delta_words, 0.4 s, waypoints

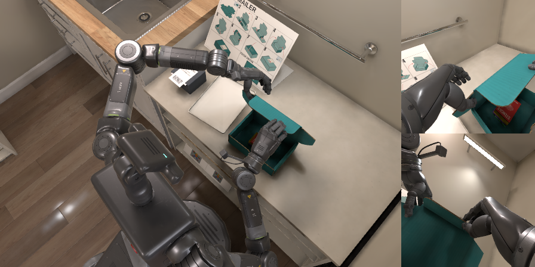R 179 955 511, 59 31 75, 19 -95 25, 0, tips 17 38 124, 23 50 126, 2 49 123, -12 49 120, -25 44 106. L 140 1002 663, 29 88 -39, -89 10 -44, 50, tips 14 -15 124, 21 -80 125, 4 -81 125, -13 -81 122, -28 -83 110. Base. Camera 1979, -8 89 45, 100 9 0

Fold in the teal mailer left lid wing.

R right 9 down 8 away 9 tipaway 4 ccw 1 tipright 2t504534482i496483492m503491495r501496498l495504503 L left 19 up 37 away 35 tipaway 4 cw 9 tipright 3 open 11t500507500i500496500m500496500r500497500l500497500 B500500500
